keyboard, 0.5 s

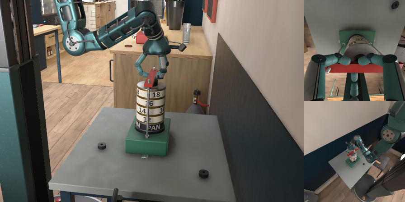R 24 310 1032, 0 100 -1, -59 -1 -81, 29, tips 0 -20 133, 17 10 133, -26 15 135. Base. Camera 561, 1 36 93, 100 -4 0

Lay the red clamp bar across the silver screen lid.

> a1 f4 s1 q1 x15
